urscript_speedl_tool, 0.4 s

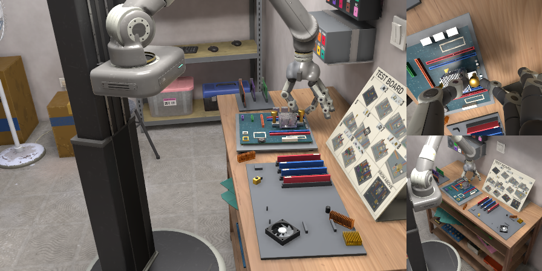R 308 620 1385, 0 100 -1, 91 0 -41, 22, tips 0 -23 175, 30 99 175, 0 22 178, -30 95 177. Base. Camera 717, -3 46 89, 100 7 0

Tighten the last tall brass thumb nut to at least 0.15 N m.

speedl(in_tool([-0.002, 0.001, 0.002, 0.00, 0.01, -2.07]), a=5)
rq_move(209)
set_thumb([0.000, 0.000, 0.000])
set_index([0.000, 0.035, -0.023])
set_middle([0.000, 0.007, 0.000])
set_ring([0.000, 0.040, -0.023])
set_base([0.000, 0.000, 0.000])
